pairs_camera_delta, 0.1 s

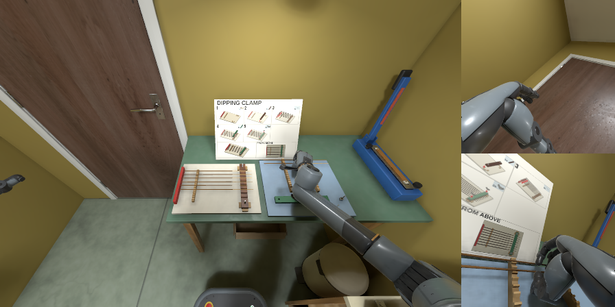R 311 48 791, 0 31 95, 48 -83 28, 2, tips 18 33 108, 25 60 109, 6 44 75, -13 40 66. L -483 40 312, 10 -79 61, 97 22 12, 96, tips 17 13 122, 29 -106 123, 6 -107 125, -18 -107 121. Base. Head 0 46. Camera 648, 0 -69 -73

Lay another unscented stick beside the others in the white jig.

R: position x=-1 y=+3 z=+9 rotation rx=-0.2 ry=-0.1 rz=+0.1 grip=+1 thumb thumb_x=+0 thumb_y=+0 thumb_z=+0 index index_x=+0 index_y=+1 index_z=+0 middle middle_x=+0 middle_y=+0 middle_z=+0 ring ring_x=+0 ring_y=+0 ring_z=+0 | L: position x=+0 y=-1 z=+0 rotation rx=+0.0 ry=+0.0 rz=+0.1 index index_x=+0 index_y=+0 index_z=+0 middle middle_x=+0 middle_y=+0 middle_z=+0 ring ring_x=+0 ring_y=+0 ring_z=+0 | base forward=+0 left=+0 turn_left=+0.0
